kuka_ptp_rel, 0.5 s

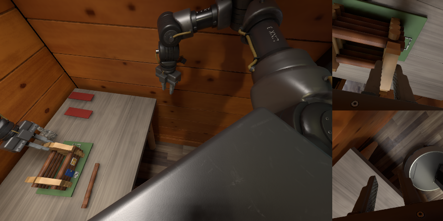R joints 104 40 -114 106 -72 6 45, 509 -298 1007, 0 0 -100, -94 -34 0, 36. L joints 91 32 -116 67 -66 36 1, 559 284 941, -26 -34 -91, 80 -60 0, 19. Torso joints 814. Base. Camera 112 -38 1499, 49 -31 -82, -53 -85 0

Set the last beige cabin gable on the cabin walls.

L: PTP_REL {A1 -3.66, A2 7.18, A3 5.02, A4 7.49, A5 8.26, A6 -7.17, A7 0.66}
L: GRIP(11.6)
